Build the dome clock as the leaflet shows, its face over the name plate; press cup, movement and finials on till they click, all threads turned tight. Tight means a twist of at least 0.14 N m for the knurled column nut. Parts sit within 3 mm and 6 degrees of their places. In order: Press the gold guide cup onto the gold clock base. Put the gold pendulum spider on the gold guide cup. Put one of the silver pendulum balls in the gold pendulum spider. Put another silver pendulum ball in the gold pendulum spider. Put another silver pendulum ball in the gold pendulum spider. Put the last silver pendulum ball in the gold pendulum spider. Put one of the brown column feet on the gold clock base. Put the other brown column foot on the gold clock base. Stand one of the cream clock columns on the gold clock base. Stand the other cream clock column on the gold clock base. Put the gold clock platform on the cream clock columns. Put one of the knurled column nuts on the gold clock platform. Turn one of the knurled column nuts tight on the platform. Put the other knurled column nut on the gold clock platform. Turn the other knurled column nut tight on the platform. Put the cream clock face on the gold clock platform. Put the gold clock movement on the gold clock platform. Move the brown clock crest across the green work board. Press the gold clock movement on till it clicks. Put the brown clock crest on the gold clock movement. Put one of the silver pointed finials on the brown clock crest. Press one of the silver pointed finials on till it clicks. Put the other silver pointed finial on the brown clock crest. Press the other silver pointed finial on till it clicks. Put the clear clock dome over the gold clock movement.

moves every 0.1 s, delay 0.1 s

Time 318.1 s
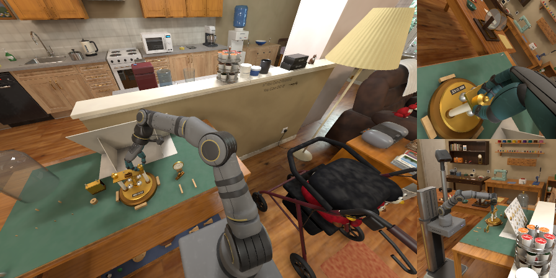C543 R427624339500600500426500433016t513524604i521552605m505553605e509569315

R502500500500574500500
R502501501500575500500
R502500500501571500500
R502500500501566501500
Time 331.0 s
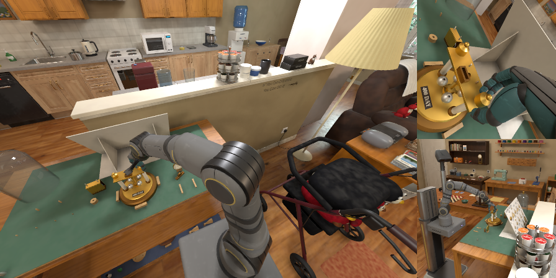C543 R428625339502600500413502550027t513519604i520559605m506559605e511552284

R498497502499434502500
R499497501498432502500
R499497501498431502500
R500498501498431502500t500502500i500498500m500498500
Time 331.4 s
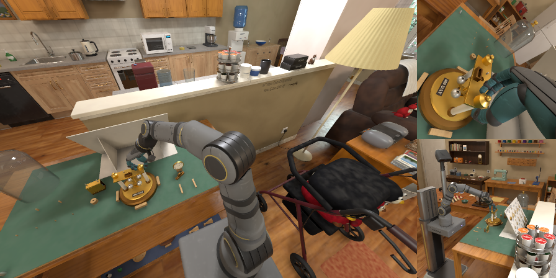C543 R428625339502600501402502483027t513519604i520559605m506559605e511556296

R501499502498431501500t500504500i500496500m500496500
R502499502498436501500
R502500501498454500500i500496500m500496500
R502500501t500503500i500496500m500496500
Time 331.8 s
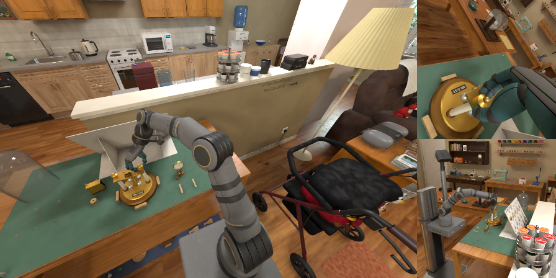C543 R427624339500600501438500422021t513523604i520556605m506556605e504568311

Ri500496500m500496500
Rt500503500i500501500m500501500
R501500501500499500500t500501500i499500500m500499500
Rt500505499i499498499m500497499
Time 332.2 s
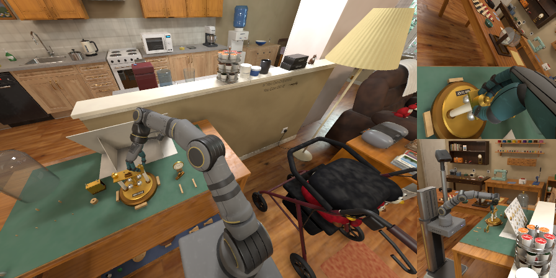C543 R428624339500600500450500414018t513524604i520554605m506555605e499574315

Rt501508498i499494499m499494498
hold
R501500501500502500500t500509498m500494498
R501499501500505500500t500505499i500497499m500496499
R501499501500518500500
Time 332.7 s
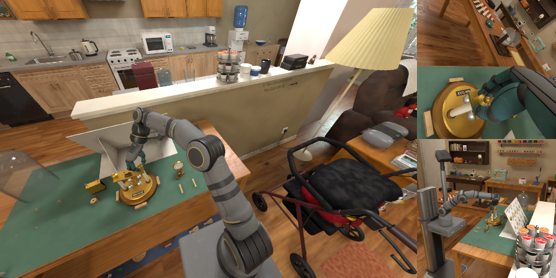C543 R427624339500600500450500413016t513525604i520553605m505553605e499574315

R501499500500537500500t500506499
R501500500500554500500t500507498i499496499m500495498
R502500500500564500500t500506498
R502500501500567500500
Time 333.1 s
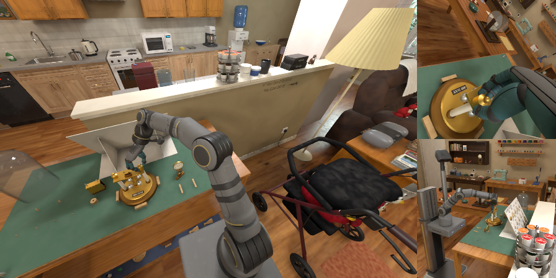C543 R427624339500600500427500432016t513525604i520553605m505553605e505567311

R502500501500568500500t501508498
R502499501500567500500t502509498
R502500501501567500500i499496499m500495498
R502500501501564500500m500494498
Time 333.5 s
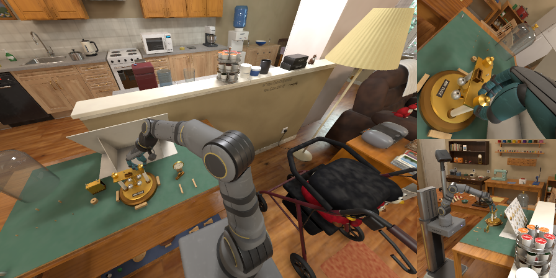C543 R427624339501600500400501497016t512525604i520553605m505554605e512556296

R502500500501561501500i499494498e495492463
R501500500501559501500
R501499500501561501500e482500475
R501499500501564500500
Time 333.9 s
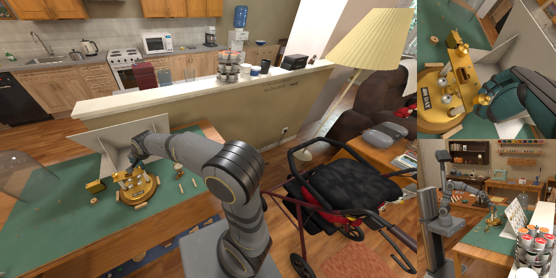C543 R428624339501600499420501560016t513526604i520554605m506554605e511552284

R501499501502567500500
R501499501502569499500
R501499501502569499500
R501499501502569499500
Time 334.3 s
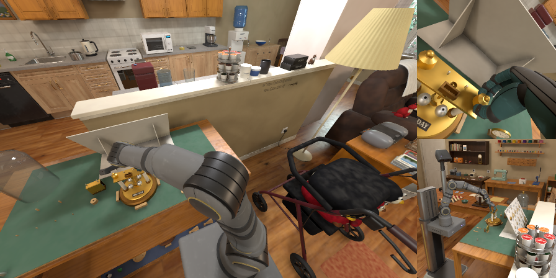C543 R428624339499600498477502597016t514526604i520554605m506554605e503554279

R501499501502569499500
R501499500501564499500t500506498i499496499m499497499
R501499500501548499500t500502500i500499500m500499500
R501500500500528499500t500501500i500501500m500501500
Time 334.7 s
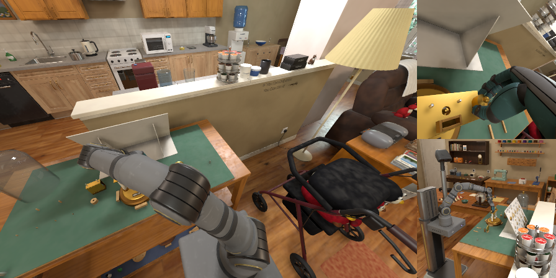C543 R428624339499600500549500587016t513524604i520553605m506552605e487564280

R501500500500509500500t501500500i500502500m501502500
R501500500500493500500t501499500i500503500m500503500
R501500501500472500500t501498500i500503500m500503500
R501500501500453500500t501497500i500504500m500504500
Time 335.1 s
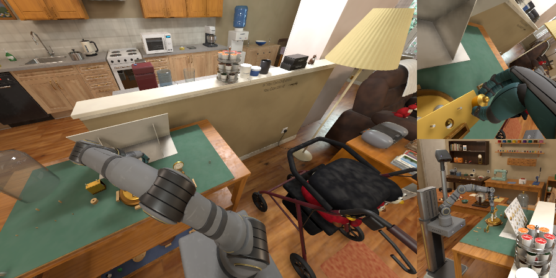C543 R428624339500600500567500574020t513523605i520555605m506555605e482568282

R501499501500439500500
R501499500500434500500t500498500m500503500
R501499499500432500500t499499500
R501500499500432500500
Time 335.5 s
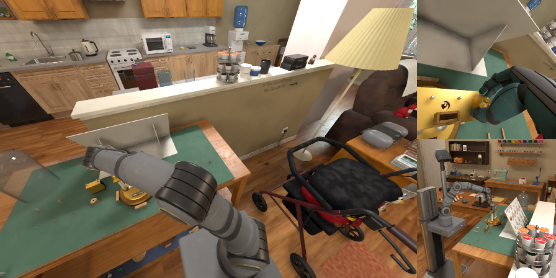C543 R427624339500600500518500598026t514520605i520559605m506559605e494559279

R501499499500432501500i500501500
R501499500500434501500
R501498501500437501500
R501499503500440501500e519499522
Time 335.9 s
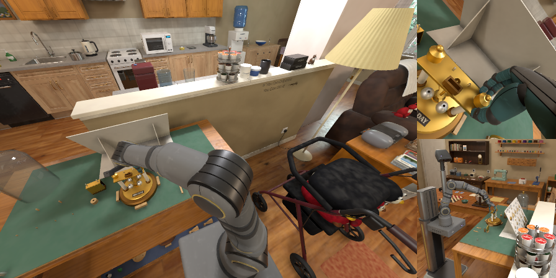C543 R427625338501600499448501585028t513519605i520559605m506560605e507553280

R501498503500440501500
R500498503500439502500
R499497502499435502500
R498497502498433503500e497519550
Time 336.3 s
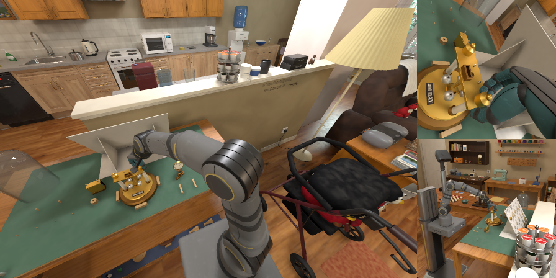C543 R428625339503600500407502537028t513519605i520560605m506560605e512553287

R499497501498431502500
R500497502498431502500
R501498501498431502500t499506500i500496500m500495500
R501499501498431501500
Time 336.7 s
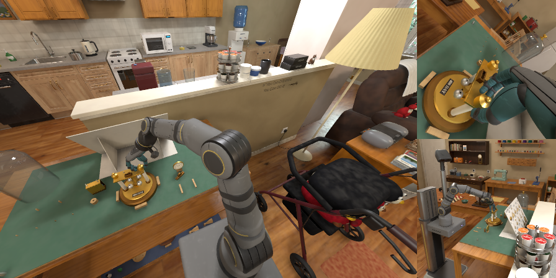C543 R427625339501600501406502466028t513519605i520560605m506560605e510559302

R501500502498443500500i500496500m500495500
R502500502499462500500t500500499i500496500m500495500
Rt500499500i500496500m500495500
Ri500496500m499500500
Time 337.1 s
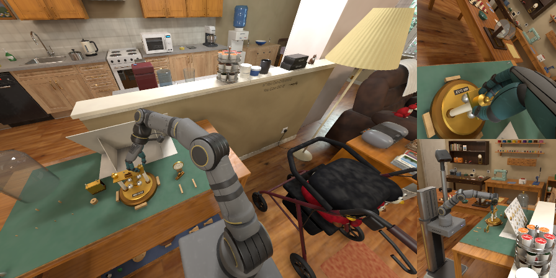C543 R427624339500600501445500416019t513523605i520555605m506554605e501572314

Rt500501500i500499500m500498499
Rt500506498i499499499m500496498
Rt501510498i499497499m500494498
R501499500499503500500t501511497i499495498m499493497
R501499500500509500500t501509498
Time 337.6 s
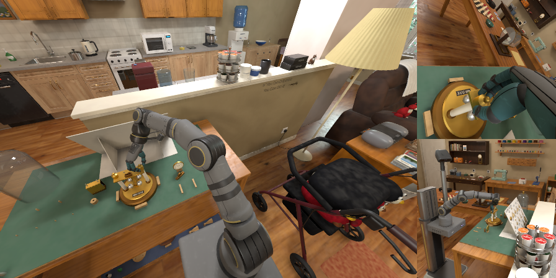C543 R428624339500600500450500413017t513524604i520553605m506554605e500574315

R501499500500526500500t500505498i500497499m500495498
R501499500500544500500
R501499501500559500500i500498500
R501499501500565500500t500507499
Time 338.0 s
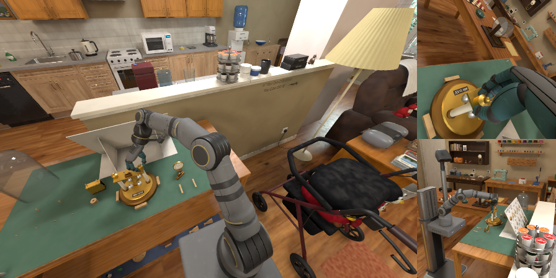C543 R427624339500600500434500425016t513524604i520552605m505553605e504569312

R501499501500568500500t501508498
R501499501500568500500t501510498i499497499m500495498
R502499501500567501500m500494498
R502499501501566501500
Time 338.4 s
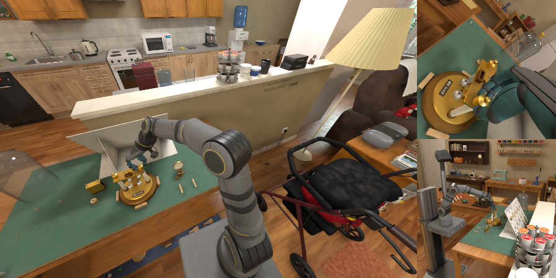C543 R427625339501600500401501487016t512524604i520552605m506553605e511557298

R502500501501563501500i499496499e497489458
R501499501501560500500t501508498
R501499501500559501500e484499471
R501499501501562500500
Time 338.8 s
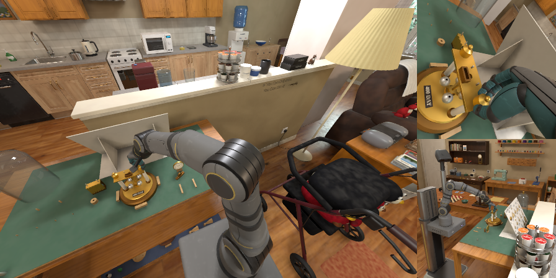C543 R428625339501600499415501553015t513526604i520554605m506554605e512552285

R501499502501565500500
R501499502502568499500
R501499502503569499500
R501499502503569499500
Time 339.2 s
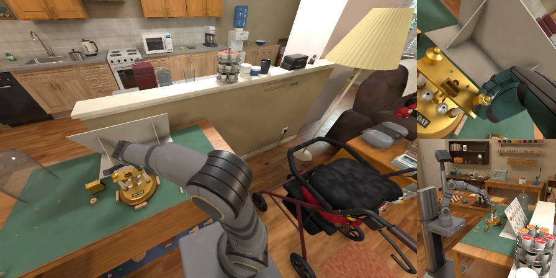C543 R427624339499600498466502594016t513525604i520553605m506554605e504554279

R502499502502569499500
R502499501501569499500
R502499501501558499500t500505499i500498499m500497499
R501500500500540499500t500501500i500501500m500501500
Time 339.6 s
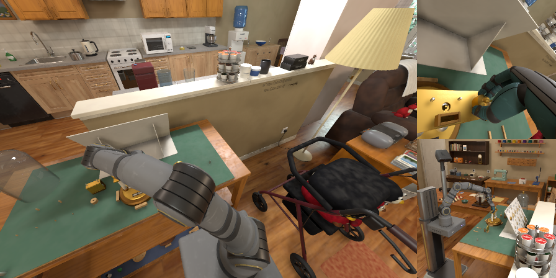C543 R428624340499600500539501592016t513523605i520552605m506552605e489562279

Rt501500500i500502500m500502500
R501500500500504500500t501500499i500503500m500503500
R501500500500485500500t501499499i500503500m500503500
R501500501500464500500t501498500i500503500m500503500
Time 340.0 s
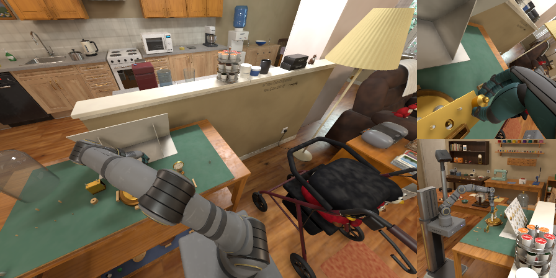C543 R428624339500600500568500573019t513522605i520554605m506554605e481569282

R501499501500447500500t500496500i500504500m500505500
R501499500500436500500i500504500
R500499499500432500500
R500500499500431500500t500501500m499501500
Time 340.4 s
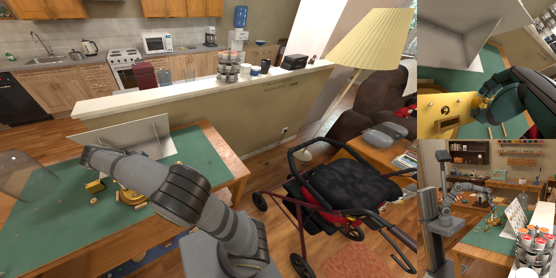C543 R428624340500600500529500596027t513519604i520558605m506559605e491560279

R500499499500432501500t500501500
R501499500499433501500
R502499501499435501500
R502499502500438501500e523496519
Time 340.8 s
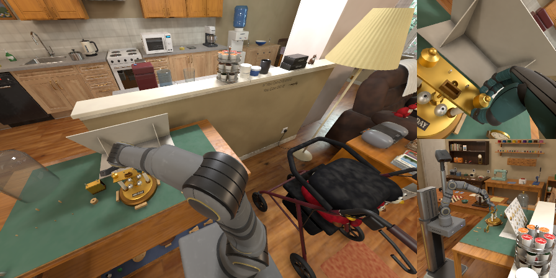C543 R427625339501600499457501590028t513519604i520560605m505560605e506553280

R501498503501441501500
R500497503501440502500e512504532
R499497502500438502500
R499497502499435502500
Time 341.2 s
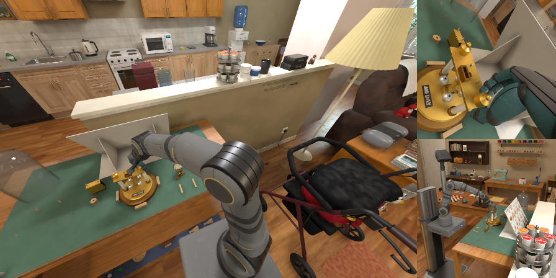C543 R428625339503600500411502546028t513519604i520560605m505560605e511553286

R499497502498432502500
R499497501498431502500
R500498501497431502500t500502500i500499500m500498500
R501498501498431501500t500504500i500496500m500495500
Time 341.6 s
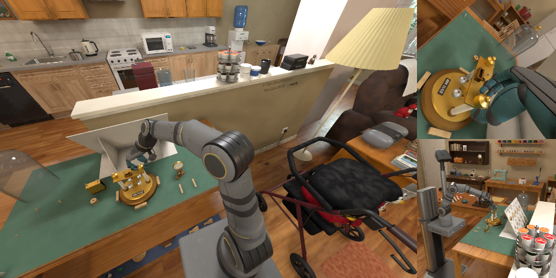C543 R427625339502600502403502477028t513519604i520560605m505560605e510558299

R501499502498433501500t500504500
R502500502498450500500t500504500i500496500m500495500
R502501502498470500500t499504500i500496500m500495500
Ri500496500m500495500
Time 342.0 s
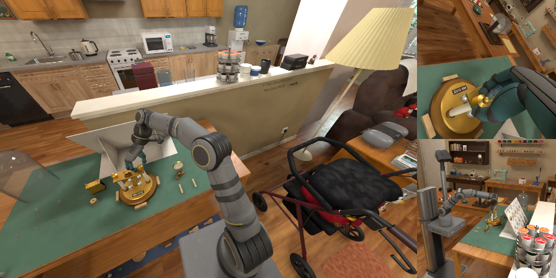C543 R427624339500600501441500419020t513523604i520556605m505555605e502571313

Rt500499500i500500501m500499500
Rt500503499i500499500m500498499
Rt501508498i499497499m500496498
R501500500500502500500t501510497i499495498m500494497
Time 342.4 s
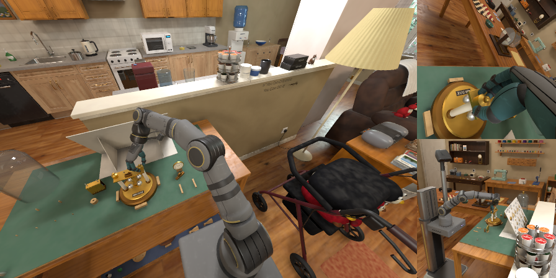C543 R427624339500600500450500413017t513524604i520554606m505553606e499574315

R501499500500505500500
R501499500500515500500t501510498i499495499m500494498
R501499500500533500500t500507499i500497500m500495499
R501499500500550500500
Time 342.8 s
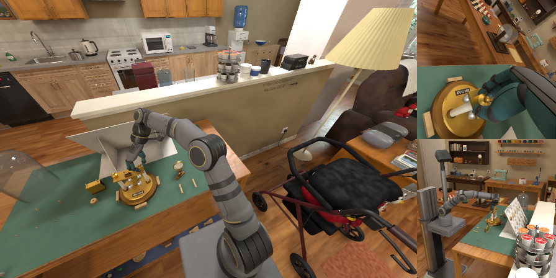C543 R427625339500600500444500417016t513525604i520553605m505553605e500573315

R502499500500562500500
R502500501500567500500i499498499m500496498
R502500501500568500500t501509498i499498499m500495498
R502500501501568500500t502510497i499497499
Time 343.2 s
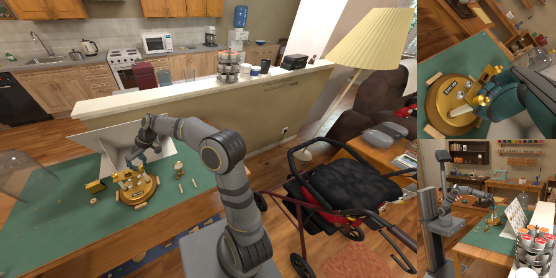C543 R427624339501600500406500467016t512525605i520553605m505553605e509561305

R502500501501567500500t502510497i499496499m500494498
R502500501501565500500
R501500500500562501500i499495498m500493497e495491461
R501500500500559501500i499494498
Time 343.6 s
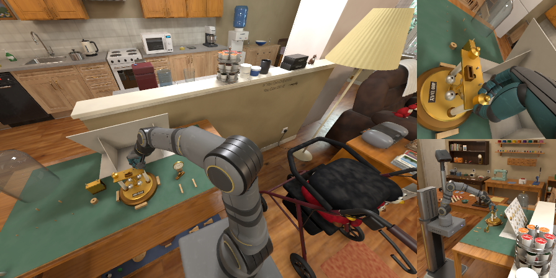C543 R428625339502600500407502537015t514526604i520554606m505554606e512553290

R501499500500560501500e483500473
R501499501501563500500
R501499501502566500500
R501499501503568499500
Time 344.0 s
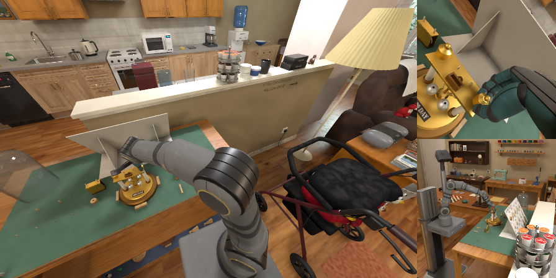C543 R428625339500600497448502586015t514526604i520554605m506554605e509552281

R501499501503569499500
R501498501502570499500
R501499501501569499500
R501499501501567499500t500508498i499496499m500496499
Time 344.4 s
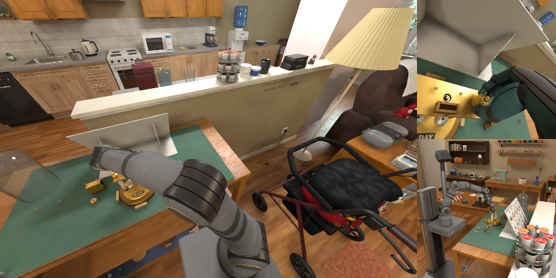C543 R428624339499600499520501598016t514525604i520553605m506552605e496557279

R501499500501551499500t500504500i500499500m500499500
R501500500501532499500t500501500i500501500m500501500
R501500500500512499500t501500500i500502500m500502500
R501500501500497500500t501499499i500503500m500502499
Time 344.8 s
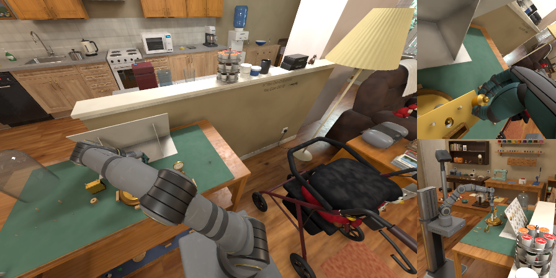C543 R428624339500600500567500574018t513523605i520554605m506553605e482568281

R501500501500477500500t501498499i500503500m500503500
R501500501500457500500t501497499i500504500m500504500
R501499500500442500500t501497500
R501499500500434500500
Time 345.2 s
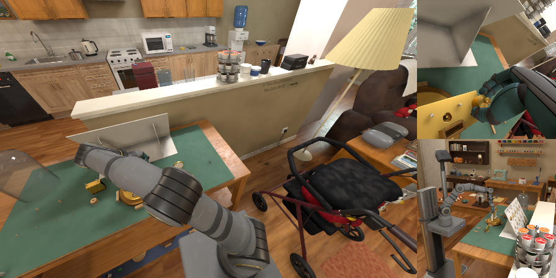C543 R428625339500600500547500588024t514520604i520558605m506557605e485565280

R500499499500432500500t500499500m500502500
R501500500500431500500t499500500
R500499499500433500500
R501499500500435501500i500501500
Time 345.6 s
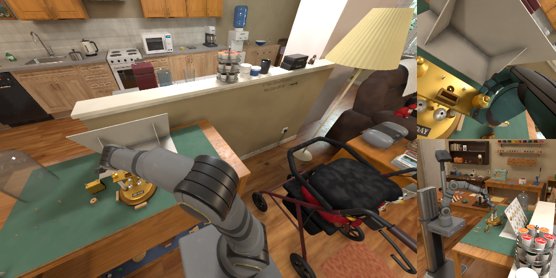C543 R427625339501600500476501597027t514519604i520559605m506559605e501555279

R501499501500438501500
R501498502500440501500e521497521
R501498503500441501500
R500497503500440502500
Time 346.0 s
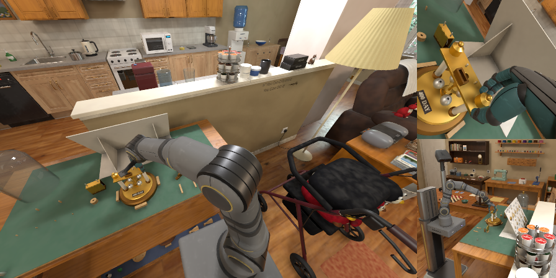C543 R428625338502600500421502561028t513519604i520560605m506559605e510552282

R500497503499436502500
R499497502498434502500e498517548
R499497501498432502500
R499498501498431502500
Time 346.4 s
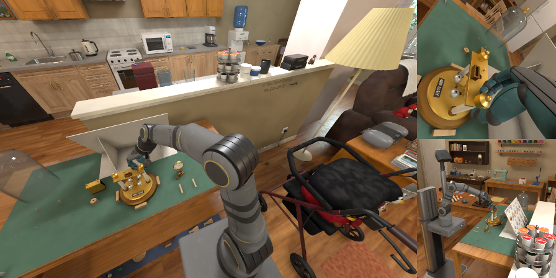C543 R428625339502600501400502499028t513519604i520560605m506559605e511554292

R500498501498431502500t499503500i500497500m500496500
R500499502498431501500t499504500i500496500m500495500
R501499502498437501500t500504500i500496500m500495500
R502500502498456500500t500504500i500496500m500495500
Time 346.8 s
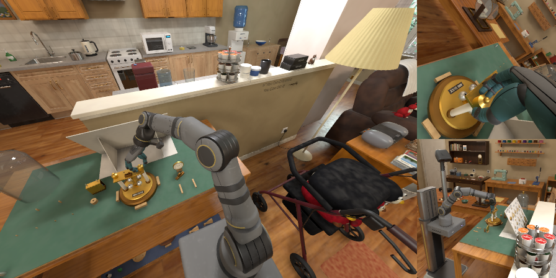C543 R427624339500600501427501432022t513522604i520557605m506555605e506565309

Rt500504500i500496500m500495500
Rt500499500i500496500m499500500
Rt500500499i500499500m500498499
Rt500505499i500499500m500496499
